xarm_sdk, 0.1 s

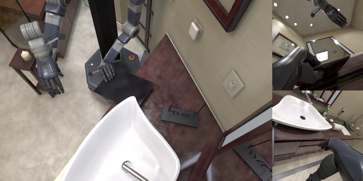R 512 -254 1021, 7 9 -99, 99 7 8, 96, tips 15 -12 123, 21 106 124, 4 106 125, -13 107 122, -28 104 102. L 430 -48 803, 97 20 14, 12 12 -99, 1, tips 15 -36 124, 24 -52 126, 4 -54 125, -12 -55 121, -28 -53 110. Camera 1040 -12 1873, -43 9 -90, 20 98 0
right.set_servo_cartesian([511.7, -254.2, 1020.7, 175.6, -4.6, 94.3])
right.set_gripper_position(850)
right.move_thumb(14.9, -12.1, 123.1)
right.move_index(21.1, 105.7, 124.2)
right.move_middle(3.9, 106.3, 125.3)
right.move_ring(-12.5, 106.7, 121.6)
right.move_little(-28.2, 104.4, 102.2)
left.set_servo_cartesian([430.0, -47.7, 803.3, -81.8, 5.5, -77.3])
left.set_gripper_position(12)
left.move_thumb(15.5, -36.5, 124.1)
left.move_index(24.0, -52.0, 126.2)
left.move_middle(3.8, -53.8, 125.1)
left.move_ring(-11.9, -54.8, 121.3)
left.move_little(-28.0, -53.3, 110.1)

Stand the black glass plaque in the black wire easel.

right.set_servo_cartesian([512.1, -254.4, 1020.6, 175.6, -4.5, 94.3])
right.move_thumb(14.9, -12.0, 123.1)
left.set_servo_cartesian([430.8, -47.8, 805.4, -82.9, 4.7, -77.5])
left.set_gripper_position(0)
left.move_thumb(18.4, -65.4, 111.3)
left.move_index(19.0, -34.8, 118.7)
left.move_middle(4.0, -47.3, 122.2)
left.move_ring(-12.2, -51.7, 120.3)
left.move_little(-27.0, -49.7, 109.1)
